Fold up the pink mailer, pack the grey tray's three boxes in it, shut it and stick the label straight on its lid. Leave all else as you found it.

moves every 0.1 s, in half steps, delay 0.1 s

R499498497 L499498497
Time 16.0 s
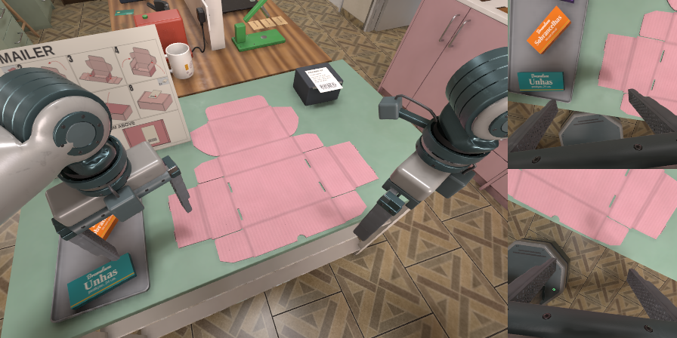C555 R564609300500600500577500564128e646558284 L458608290500600500577500564128e420551214

B501497500
B502490498
B504480497
B506469495
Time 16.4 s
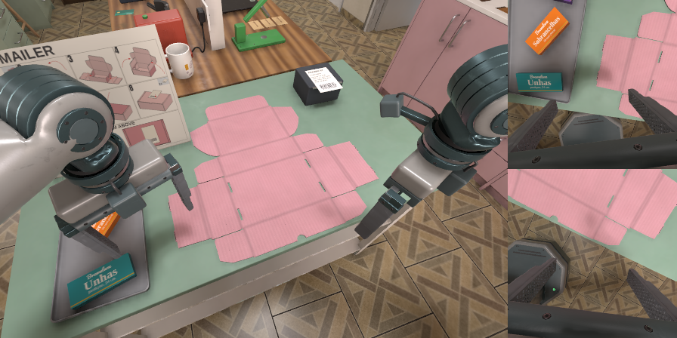C555 R566608302500600500577500563128e649559286 L461608293500600500577500563128e423551218

B509459494
B510451493
B511444492
B512439491
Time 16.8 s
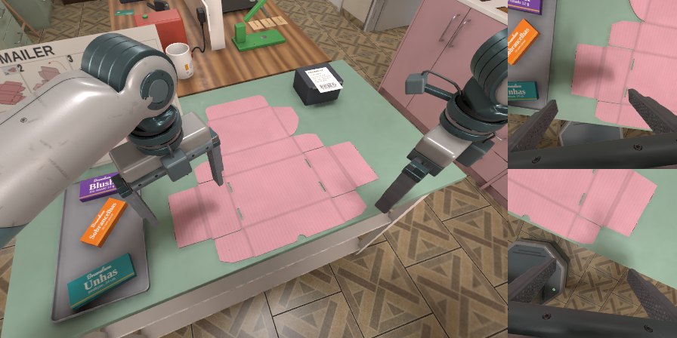C555 R582609317500600500579500562128e664559299 L476608310500600500579500562128e436551235

B513435490
B514432489
B514432489
B514434490
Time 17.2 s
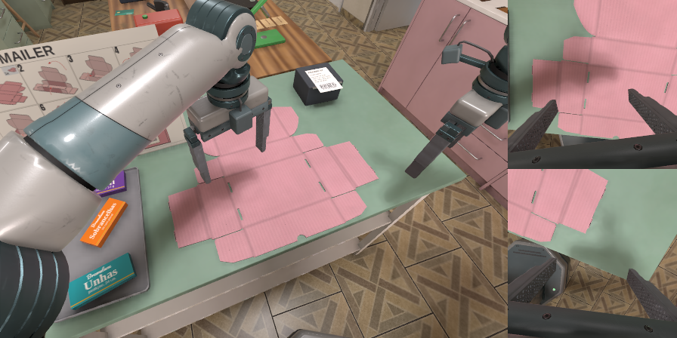C555 R605609337500600500581500559128e685559317 L499608334500600500580500559128e456551260

B513437491
B512441491
B510448492
B509456493
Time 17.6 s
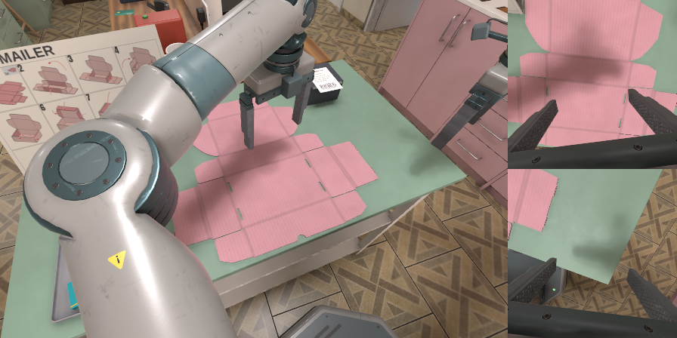C555 R625609355500600500582500557128e705558333 L519608354500600500582500557128e475551281

B507465494
B505474496
B503485498
hold
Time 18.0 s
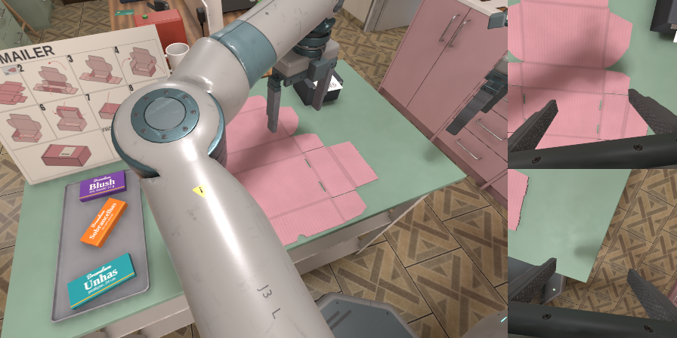C555 R635609363500600500583500556128e715558340 L529608363500600500583500556128e483551291

hold
hold
hold
hold
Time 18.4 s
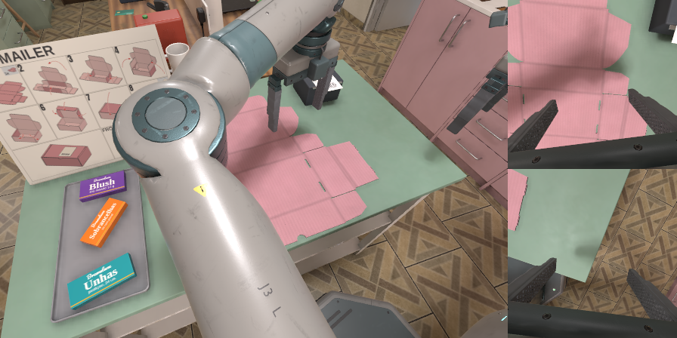C555 R635609363500600500583500556128e715558340 L528608363500600500583500556128e484551291

hold
hold
hold
R476504494500514500500 L489512483506504489500
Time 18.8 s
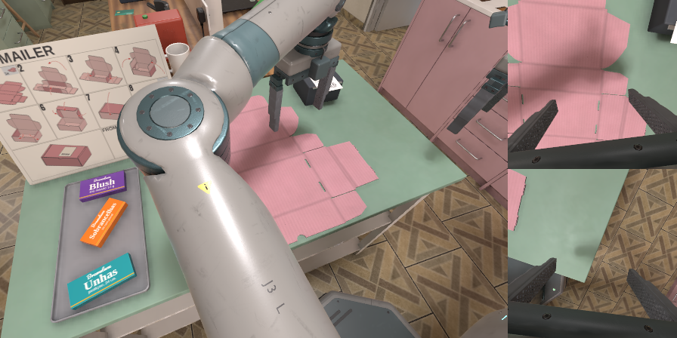C555 R635609363500600500583500556128e715558340 L529608363500600500583500556128e484551291

R450512491501532503496e471474525 L479528468512508477484
R414524487501554503500e444452545 L465544451518512467500
R384530483503572504491e421436557 L458548443522514460462
R368536479503582504500e399422566 L459550441521514457500
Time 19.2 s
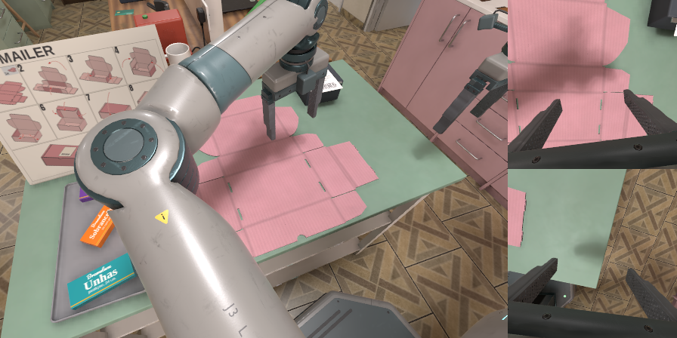C555 R624612362499600500594501535115e708552346 L525614357514599507584484551088e468559282

R362538473502586505490e384422567 L460552440522514455476
R362538462501584507500e372428565 L462552441522514455500
R363536451501580507491e363432560 L460552440522514455476
R365532438501574507500e352436554 L460552440524516456500
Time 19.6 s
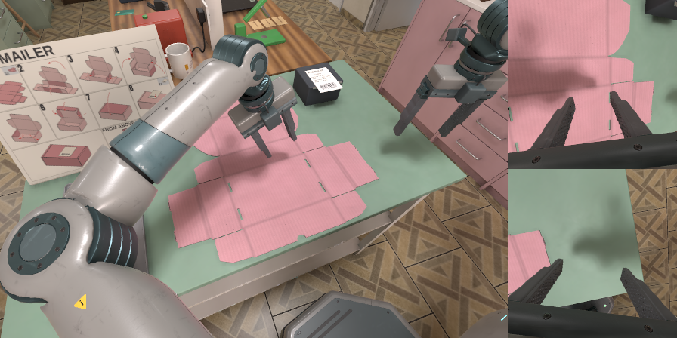C555 R602618357498600502599502489096e688539356 L518623348539590517581457541040e450576263

R370530430502568505493e343440547 L459554441523514458476
R374526423502562505500e336444539 L466562450519512465500
R376526417502560505493e329450530 L474568461513510473485
R379524412502556505500e323458520 L486564476509506484500
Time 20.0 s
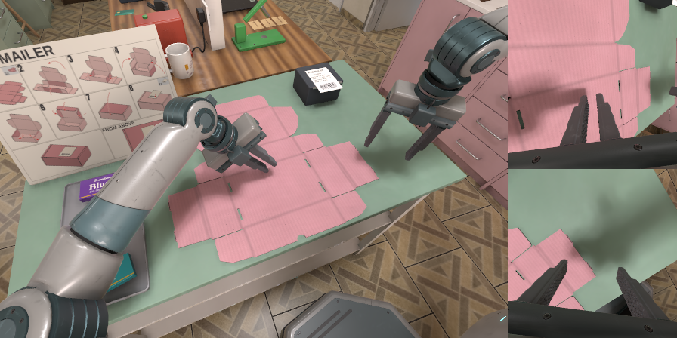C555 R582623346497600504589504454082e662529363 L512632340558578523572437529000e442592246

R383524409502554505494e320462509 L491554491
R385522406500552504500e318468497 L496534512
R386520404500552504495e320474484 L493522526500500500500
R384522403500550504500e321482474 L493526530
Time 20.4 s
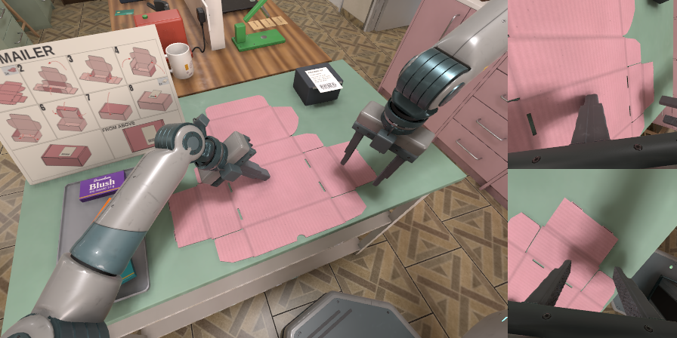C555 R563627331497600506571506430071e632523363 L511637340562575524570433526000e442597244

R386524404500550504494e325488462 L495532527
R387522407502548505500e331492454 L498534517
R392520410502546505491e344496448
R408518423500540504500e370500450
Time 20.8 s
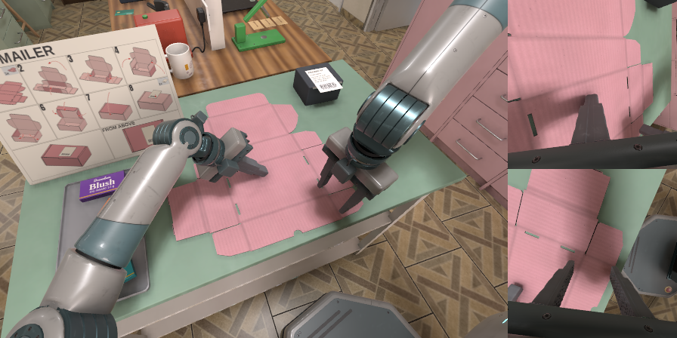C555 R545631315498600508549508413056e603521356 L510638342563574524569433526000e444598246

R426516439500532504500
R455510462498520504500 L501532507
hold
R493500496
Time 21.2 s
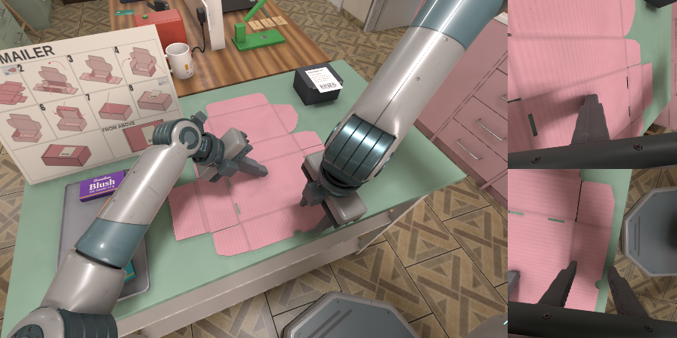C555 R535633307497600509536509407056e590521351 L510638342563574524569432526000e444598246

hold
hold
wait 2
R502498505
hold
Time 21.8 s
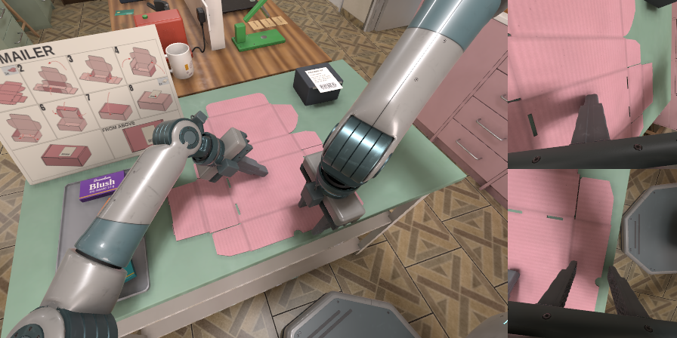C555 R535633307497600508536509407056e591521351 L510638342563574524569433526000e444598246

hold
hold
hold
R499514502 L502534505
R498528499500502500500 L502536501
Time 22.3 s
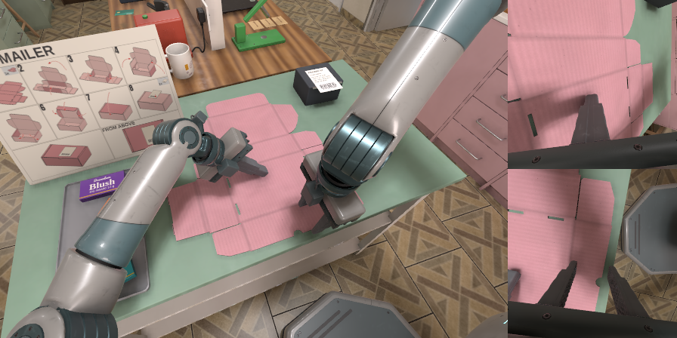C555 R535632308497600508536509407056e591521351 L510638342563574524569433526000e444598246

R498540499 L504538497
R497538501500502500500 L503540495
R496528507500502500500 L505542491
R494514515 L506542489
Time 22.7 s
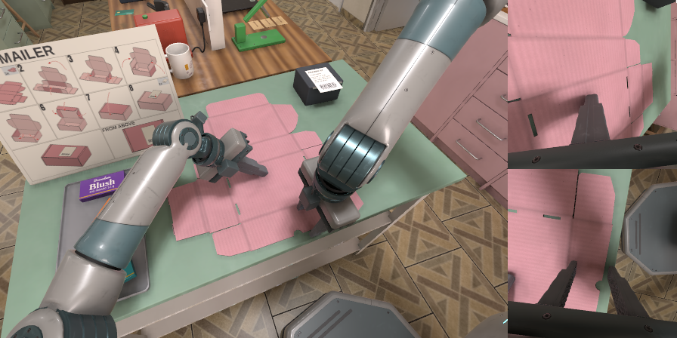C555 R535638308497600508535509407056e588525351 L510638342563573525569432525000e443598245

R493504521 L507544488
R490504527
R492504523
hold
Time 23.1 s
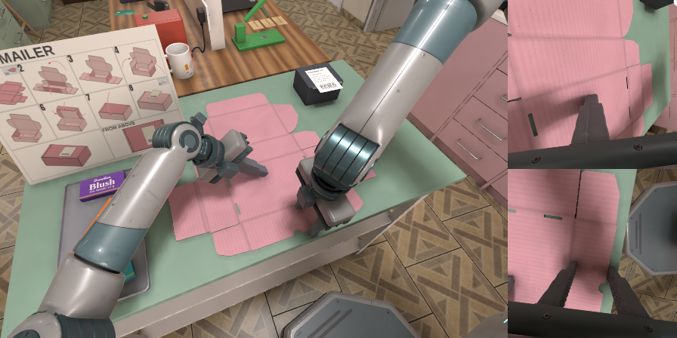C555 R534639309498600507535507406058e589526353 L510638342563573526569432525000e443599244

hold
L507544488
hold
hold
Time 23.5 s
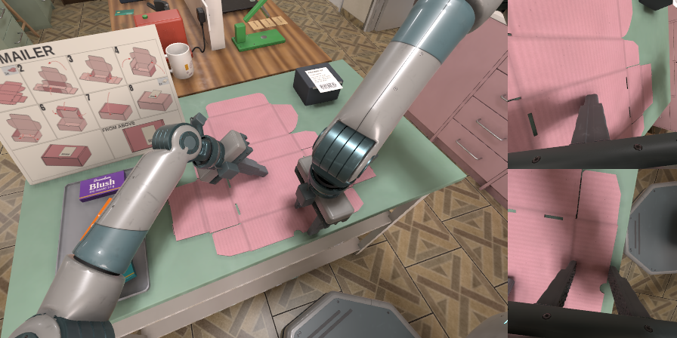C555 R534639309498600506535506406058e589527353 L510638342563573527569432524000e443599244

R493492517
R492480519e507478490
R491466520
R490458527
R487454532
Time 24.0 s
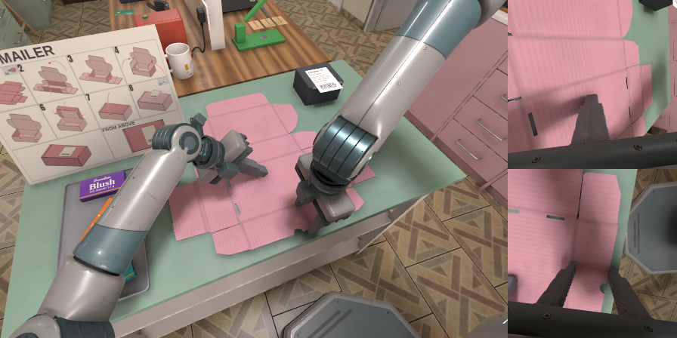C555 R534635310498600506535506406058e591524352 L510638342563573527569432525000e443599244

R485452540
R481454549
R478458558
R476468565
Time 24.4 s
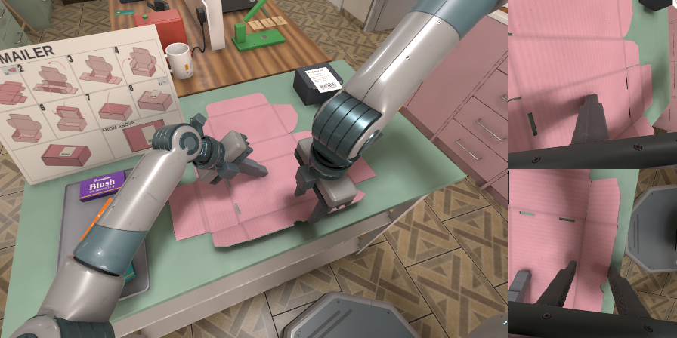C555 R532627314499600505535505406059e595521353 L510638342563573527569432525000e443599244

R474480570
R473492572
R472506573
R472520573e501512507
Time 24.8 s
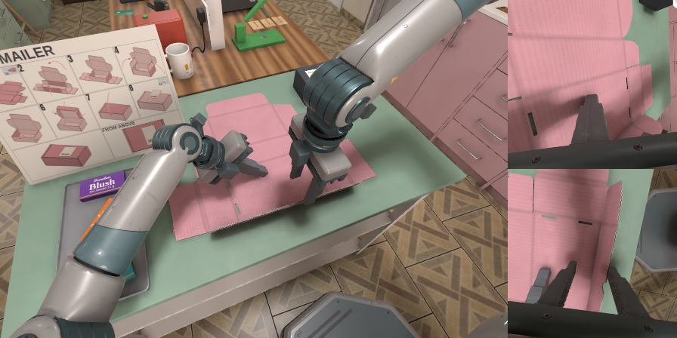C555 R529622323499600505535505407057e599522355 L510638342563573527569432525000e443599244

R474534570
R476550565
R479562555
R484570542
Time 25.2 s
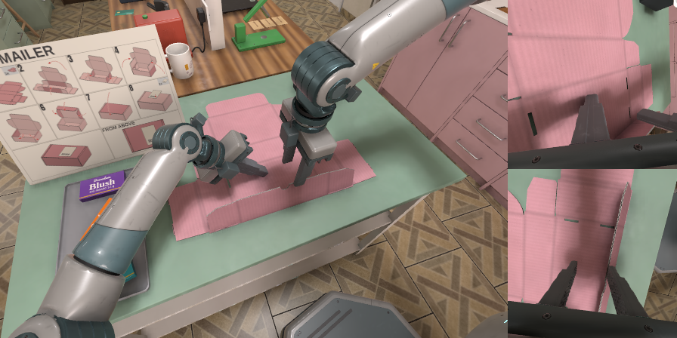C555 R525624334498600507535507406054e600525357 L510638342563573527569432525000e443599244

R490568522
R498536504
R506498485
R514482462504498502500
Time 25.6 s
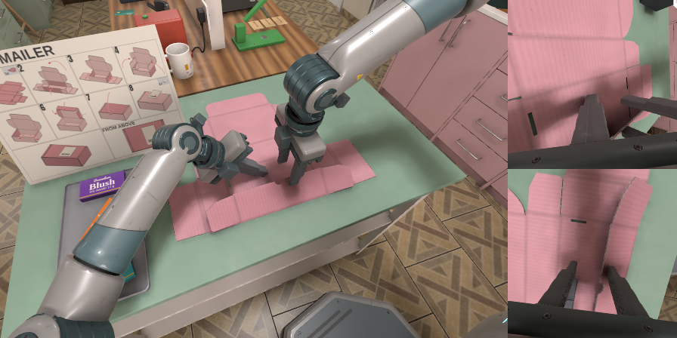C555 R524629335498600507535507406056e598528358 L510638342563573527569432525000e443599244

R521468441504496502500
R528466422502492501500e495456475
R532472415501490498492
R541474415495488497500
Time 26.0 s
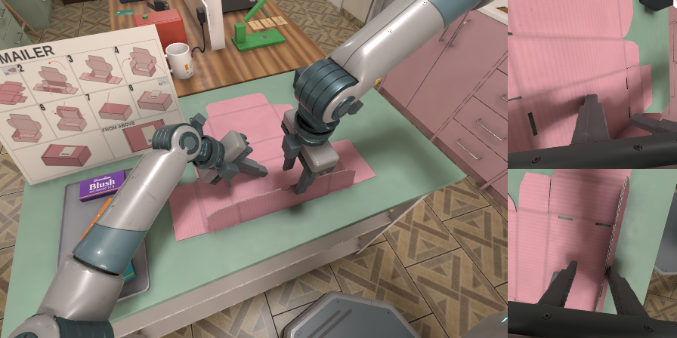C555 R528625325497600508538509408048e598522355 L510638342563573527568432525000e443599243

R552470421491488495488
R571470436491490488500
R589472453493492480487
R606484476500494470500e518478492
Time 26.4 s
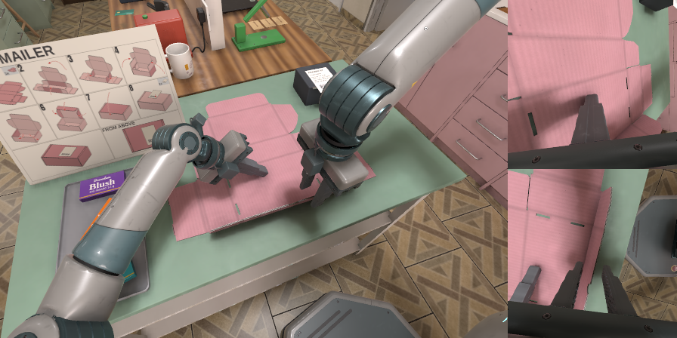C555 R538620314501600505543503410023e601518354 L510638342563573527568432525000e443599243

R618498491507494463489e505478487
R624512506513494459500
R626524516515494456488
R618538525512494457500
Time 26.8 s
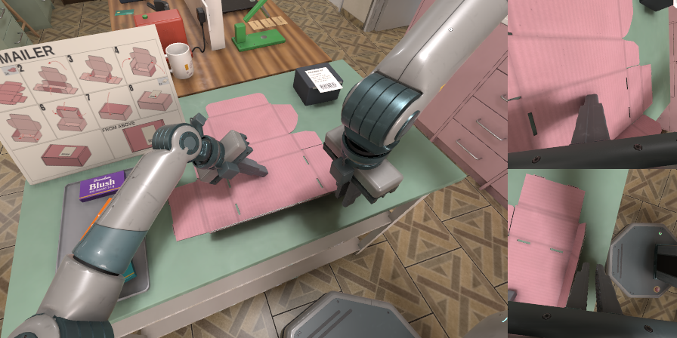C555 R557621313521597510546499411000e602514352 L510638342563573527569432525000e443599244

R605548534509494462500
R582550533505496469500e482532513
R562542529503496477500
R536526517
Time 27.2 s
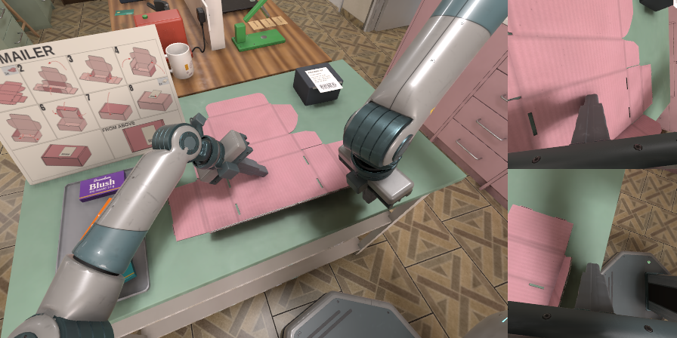C555 R572628318538591514548494413000e599519353 L510638342563573527568432525000e443599243

R519514508
hold
hold
hold
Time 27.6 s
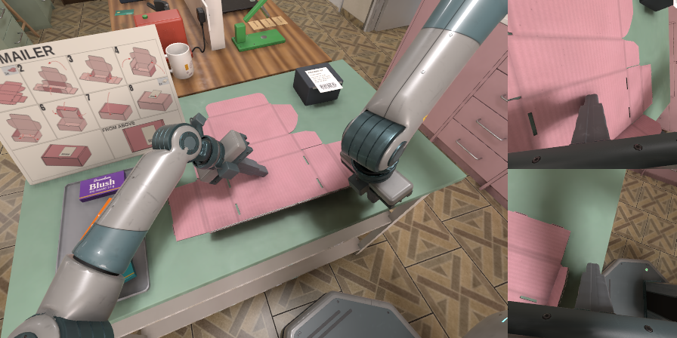C555 R574630319541590515549493413000e599520354 L510638342563573527568432525000e443599243

hold
hold
hold
R498500499
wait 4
R494498519
R487494541498498499500
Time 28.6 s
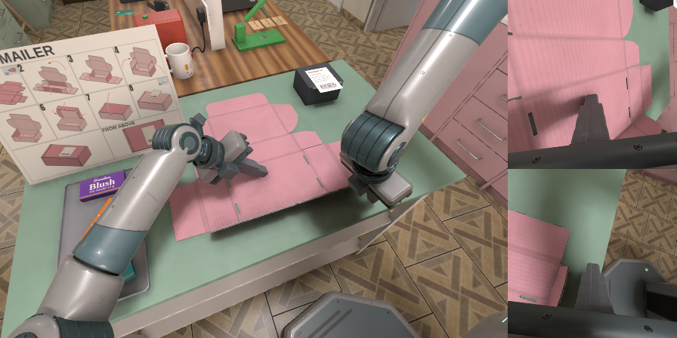C555 R574630319541590515549493413000e598520354 L510638342563573527568432525000e443599243

R479490559495490497500
R475484568491478495500
R468482564487468495500
R462482557481460497500e519514515
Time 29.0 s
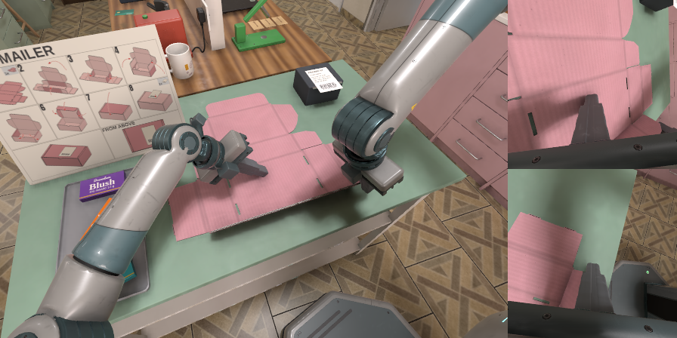C555 R571628328541590515554489417000e603522357 L510638342563573527568432525000e443599243

R457486545479458505500
R454488534477458513500
R450492525478460520500
R451494519479460523500
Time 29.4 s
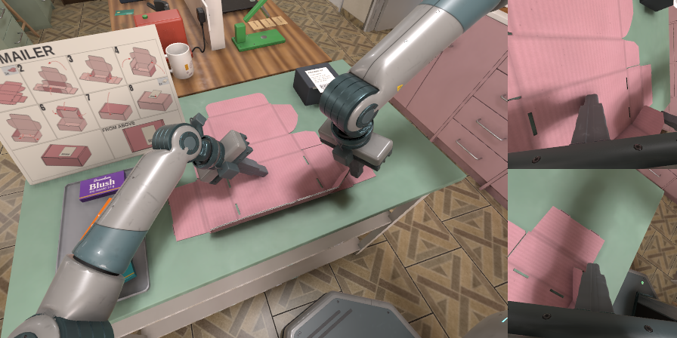C555 R564626335536592513572482433000e608525360 L510638342563573527568432525000e443599243

R448498513480462525500
R447500505479462527500
R447500501480462528500
R448502495482460529500
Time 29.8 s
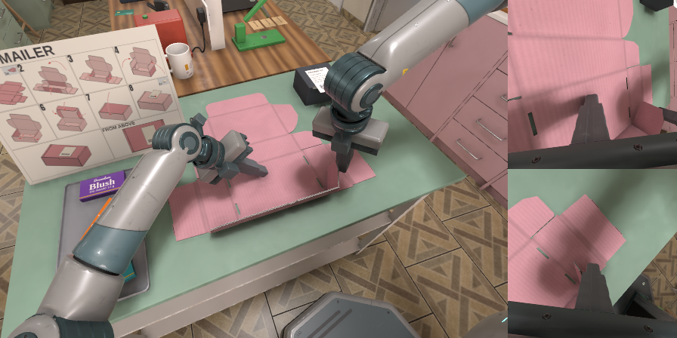C555 R556626337520598508586486452000e615529364 L510638342563573527569432525000e443599243

R451504489484460530500
R453504486486460531500e535530519
R457506483487462532500
R460506481490462531500
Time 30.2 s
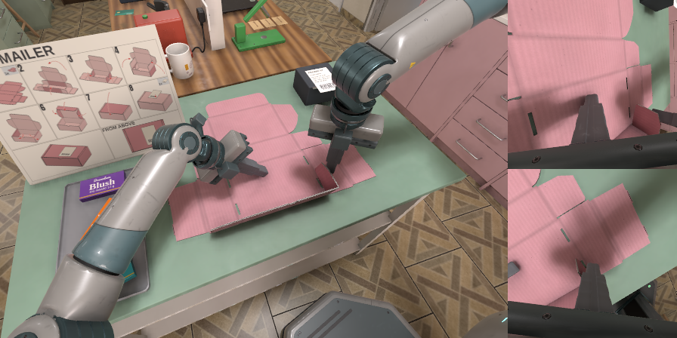C555 R548626336503600501596497473000e621534367 L510638342563573527568432525000e443599243

R461508475493460530500
R465508468494458528500
R472510455496456520500
R477512446500454513500
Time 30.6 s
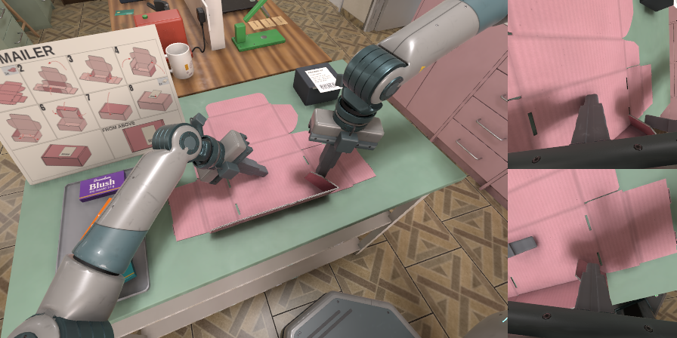C555 R542627332487599496599513495000e625539370 L510638342563573527569432525000e443599243

R484516441503454506500
R487516443505458503500e459506496
R494512460504472502500e471500495
R497506480502484501500
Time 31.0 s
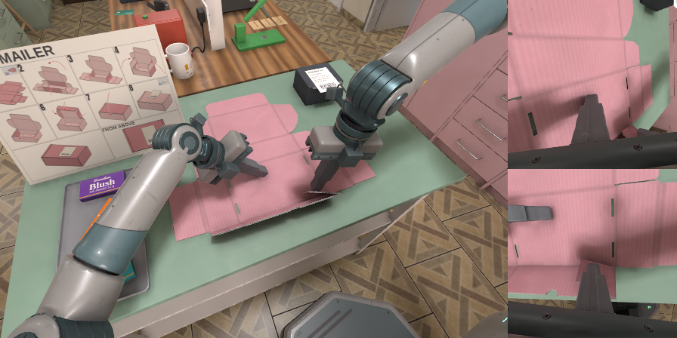C555 R539629323484599494597517520000e619541369 L510638342563573527568432525000e443599243

R496498512501490503500
R493492537500490504500
R494488565502486505500
R499486586503486504500
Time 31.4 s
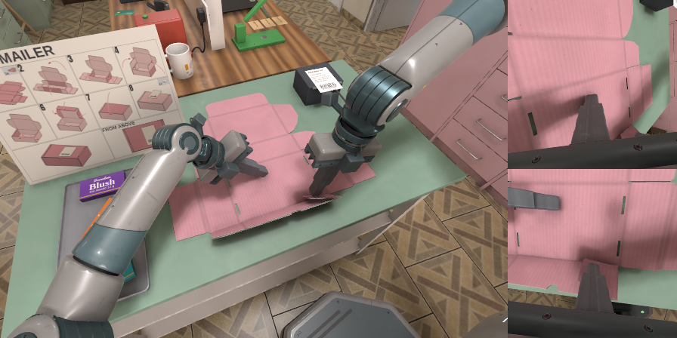C555 R538629324483598494595518527000e622541370 L510638342563573527568432525000e443599243

R512488604503488499500
R523492617503492495500e551514507
R536500622504496488500e547508505
R544508624506498485500
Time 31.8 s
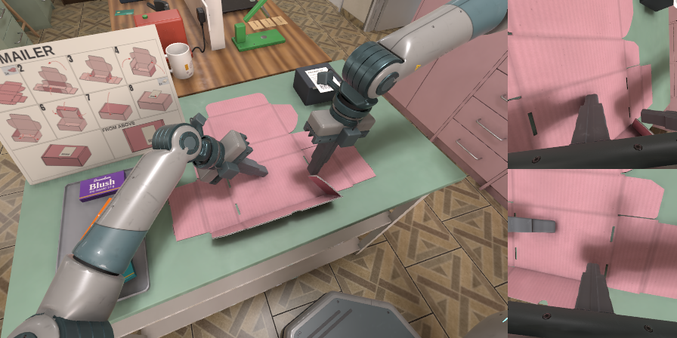C555 R540627341484599494593517533000e631544371 L510638342563573527569432525000e443599243

R551514621508500481500
R553520620508500481500
R556524615509500480500
R554526606509500480500e510510503
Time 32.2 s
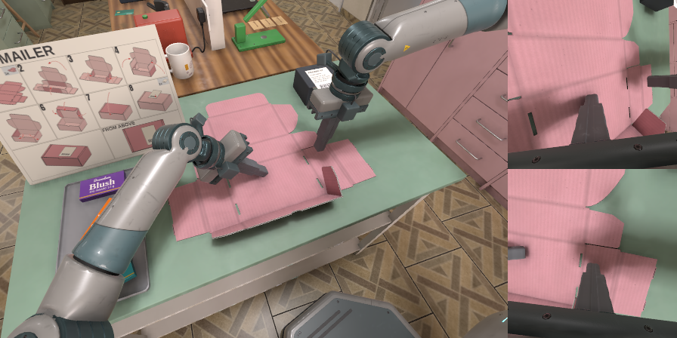C555 R548630360493600497594507534000e636546372 L510638342563573527569432525000e443599243

R547524589510500482500e504506502
R535518569507500488500e502504501
R522510544505500491500
hold
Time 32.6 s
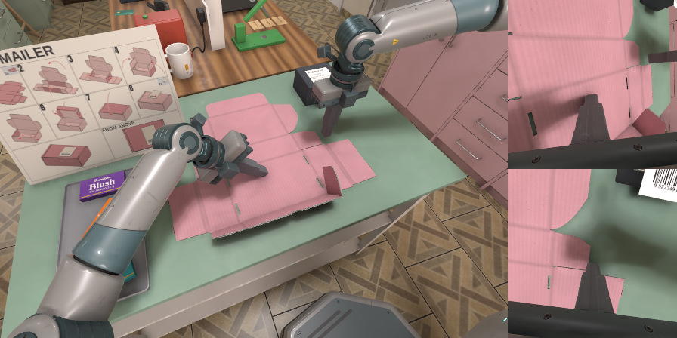C555 R556633375502600500594498534000e637547372 L510638342563573527569432525000e443599243

hold
hold
hold
R496514498 L507544490
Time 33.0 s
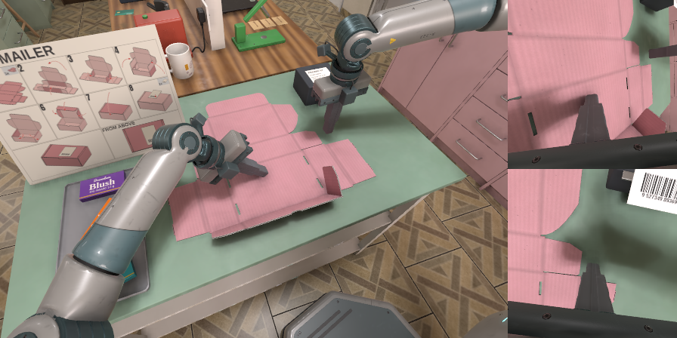C555 R557634376504600501594496534000e637547372 L510638342563573527569432525000e443599243

R492526498 L508544493
R490536497501500503500 L506544497
R488536498 L508544498
R481526494 L507544499
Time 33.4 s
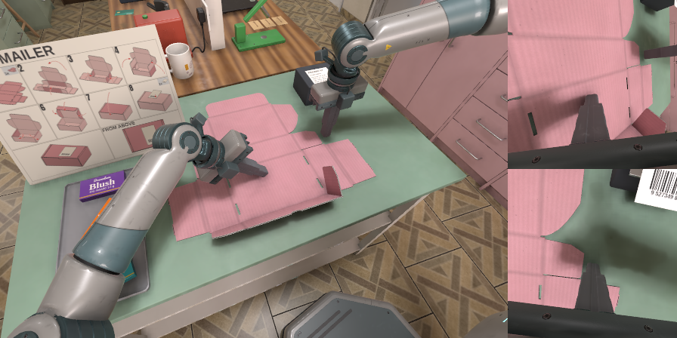C555 R555638376503600502594497534000e635549373 L510638342563573526569432526000e443599244

R473516492
R474506493
R481502494
R482492495
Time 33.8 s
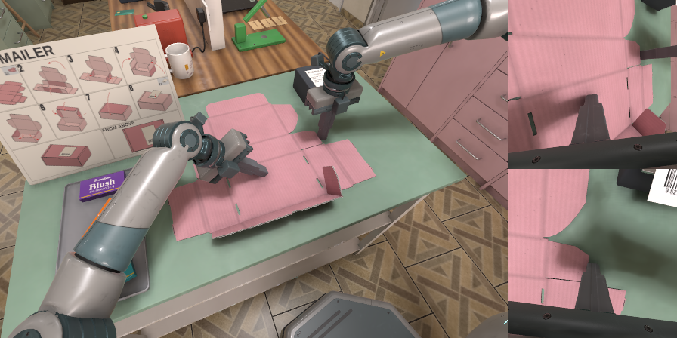C555 R553639375504600502594495534000e632550373 L510638342562574525569433527000e443598245

R482478495
R477462492
R471448491
R460444485496498507500e486472492
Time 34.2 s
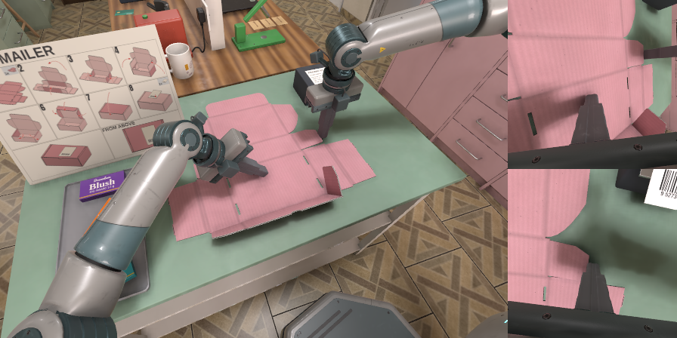C555 R552634375505600502594494534000e631548372 L510638342562574525569433527000e443598245

R452446483497498510500
R441454479495498513500
R434470476495500513500
R427488474494500515500
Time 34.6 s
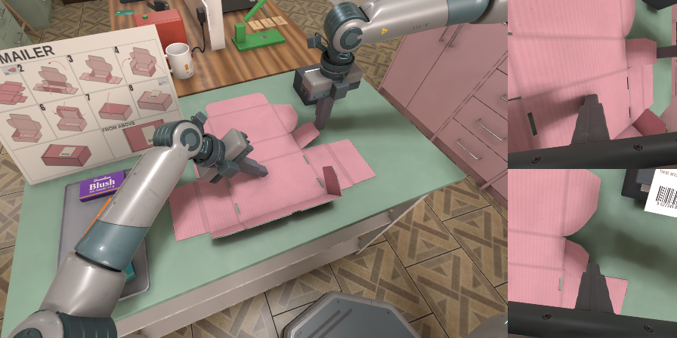C555 R546625372501600501594499534000e628543371 L510638342562574525569433526000e443598245

R429504475495500513500
R434506478496500512500
R437510477496500512500
R439522478496500512500e464516499
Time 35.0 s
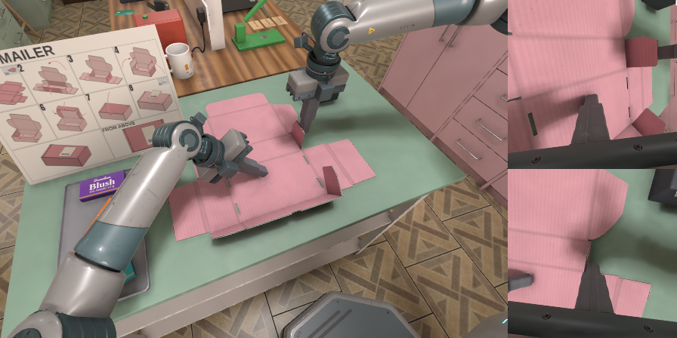C555 R534626368495600498594505534000e621545371 L510638342563573525569432526000e443598245

R444532481495500513500
R452544483496500512500
R462552486496500512500
R473556490
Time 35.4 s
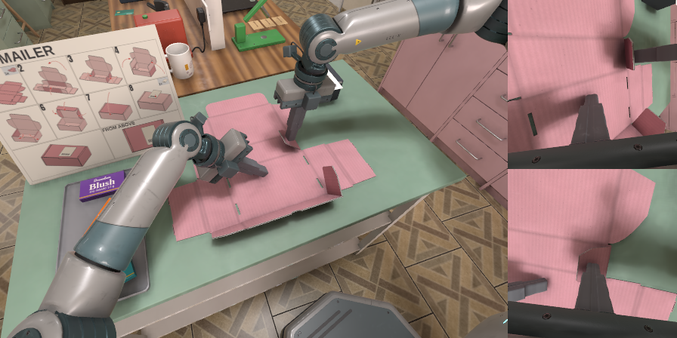C555 R526632365489599496593512534000e617549371 L510638342563573525569432526000e443598245

R482554495
R490540497
hold
hold
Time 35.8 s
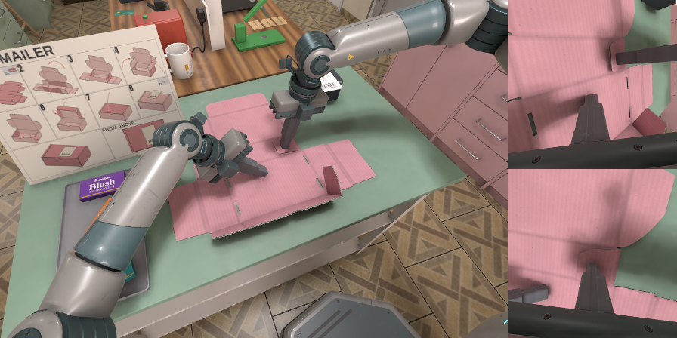C555 R524637365487599496593514534000e616553372 L510638342563574525569432526000e443598245

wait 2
R497514501
R496496498499500502500
R498472495498500504500
R500440484e516464495
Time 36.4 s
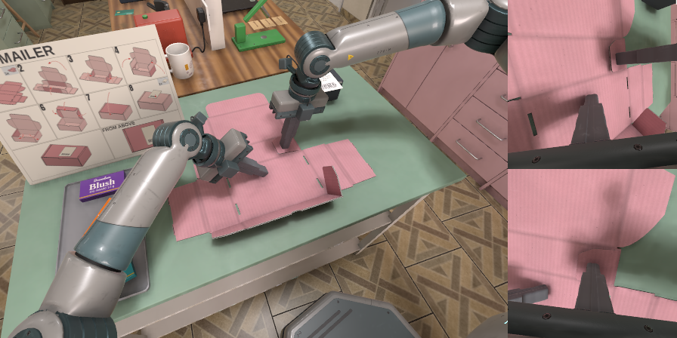C555 R524637364487599495593514534000e616553372 L510638342563574525569432526000e443598245

R506414472499500506510e520448493
R519420444499500502507
R529446420501500498524
R531484401502500492500
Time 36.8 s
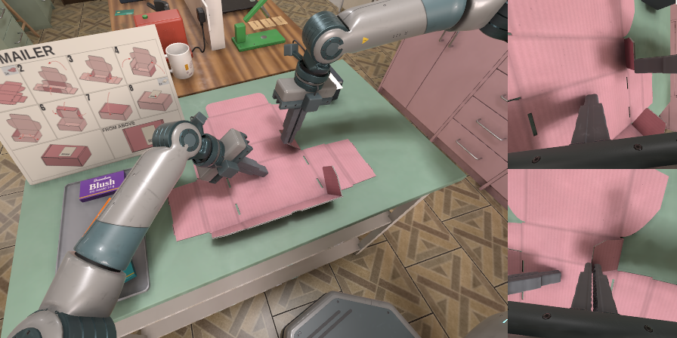C555 R526624357485599496593516534016e619545370 L510638342563573525569432526000e443598245

R522516392503500486538
R502544394504500480500e417486478
R487564407506500476520
R483574434506500481500
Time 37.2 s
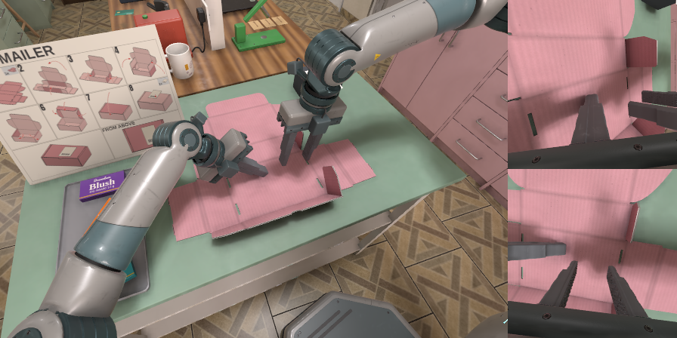C555 R528629340494600498594506534074e610541367 L510638342563574525569432526000e443598245

R489574462505500487506 L505540498
R496564486 L502522496
R499552497 L494502494
R500534500 L482480483490496510500
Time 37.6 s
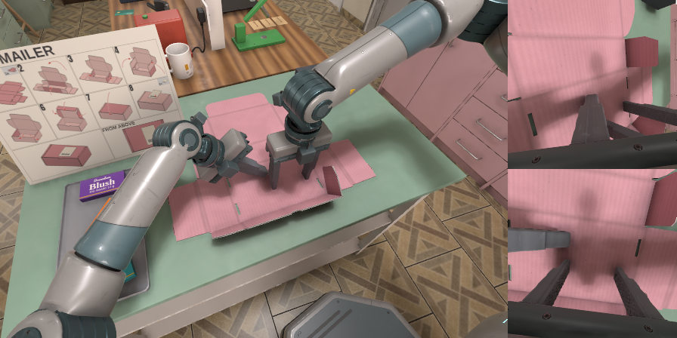C555 R526639335500600501594500534080e601545366 L510638342563574525569433526000e443598245

L466462470484490517500
L453452456477480522500
L450448453475474525500
L450456450472470526500
